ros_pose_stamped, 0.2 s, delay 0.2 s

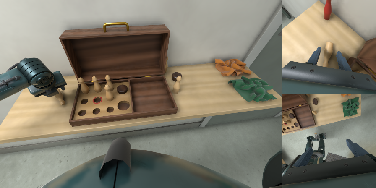R 331 -348 1330, 0 0 -100, 0 -100 0, 110. L 546 307 904, 47 27 -84, 50 -87 0, 52. Base. Head -8 48. Camera 107 -11 1315, 66 -9 -74, -14 -99 0
right_pose: {position: {x: 0.3311, y: -0.3477, z: 1.3305}, orientation: {x: -1.000, y: -0.001, z: 0.000, w: 0.000}}
right_gripper: {position: 0.1100}
left_pose: {position: {x: 0.5460, y: 0.3066, z: 0.9038}, orientation: {x: -0.927, y: -0.248, z: -0.273, w: 0.070}}
left_gripper: {position: 0.0518}
base: {forward: 0.0000, left: 0.0000, turn_left: 0.000}
head: {pan: -0.139, tilt: 0.836}

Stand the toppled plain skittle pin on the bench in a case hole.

left_pose: {position: {x: 0.5486, y: 0.3087, z: 0.8917}, orientation: {x: -0.927, y: -0.248, z: -0.272, w: 0.070}}
base: {forward: -0.0001, left: 0.0001, turn_left: 0.000}
head: {pan: -0.141, tilt: 0.835}
